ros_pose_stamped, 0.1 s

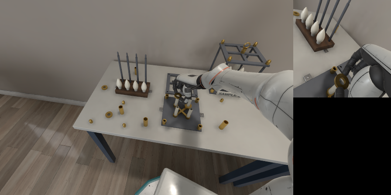R 532 253 920, -4 10 -99, 69 72 5, 21, tips 24 37 155, 24 95 156, 9 64 89, -14 61 79, -31 60 72. Base. Head 27 49. Camera 11 192 1487, 58 29 -76, 45 -89 0
pose: {position: {x: 0.5325, y: 0.2526, z: 0.9197}, orientation: {x: -0.370, y: -0.928, z: -0.042, w: 0.036}}
gripper: {position: 0.0209}
thumb: {thumb_x: 0.0237, thumb_y: 0.0374, thumb_z: 0.1547}
index: {index_x: 0.0240, index_y: 0.0949, index_z: 0.1562}
middle: {middle_x: 0.0091, middle_y: 0.0643, middle_z: 0.0893}
ring: {ring_x: -0.0139, ring_y: 0.0606, ring_z: 0.0793}
little: {little_x: -0.0314, little_y: 0.0597, little_z: 0.0720}
base: {forward: 0.0000, left: 0.0000, turn_left: 0.000}
head: {pan: 0.464, tilt: 0.861}

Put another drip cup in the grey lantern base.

pose: {position: {x: 0.5327, y: 0.2529, z: 0.9192}, orientation: {x: -0.369, y: -0.928, z: -0.038, w: 0.038}}
gripper: {position: 0.0056}
thumb: {thumb_x: 0.0246, thumb_y: 0.0447, thumb_z: 0.1527}
index: {index_x: 0.0247, index_y: 0.0887, index_z: 0.1537}
middle: {middle_x: 0.0092, middle_y: 0.0644, middle_z: 0.0894}
ring: {ring_x: -0.0141, ring_y: 0.0600, ring_z: 0.0798}
little: {little_x: -0.0309, little_y: 0.0597, little_z: 0.0720}
